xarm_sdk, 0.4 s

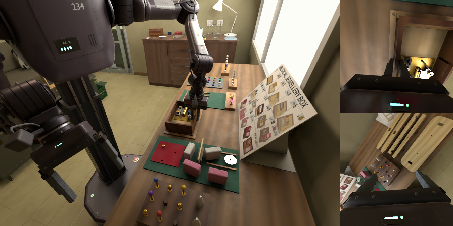R 439 -181 230, 56 7 -82, -36 -88 -32, 110. L 359 349 34, 0 0 -100, -92 -39 0, 16. Base. Camera 709 -211 550, -55 59 -59, 75 65 -5
right.set_servo_cartesian([439.4, -181.2, 230.2, -159.1, -28.0, -32.4])
right.set_gripper_position(850)
left.set_servo_cartesian([359.0, 349.3, 34.0, 179.8, 0.2, -67.0])
left.set_gripper_position(122)
base.move(0.0, 0.0, 0.0)

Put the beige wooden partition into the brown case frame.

right.set_servo_cartesian([439.1, -181.3, 230.4, -159.0, -28.0, -32.4])
left.set_servo_cartesian([359.7, 348.3, 61.5, 179.8, 0.4, -67.0])
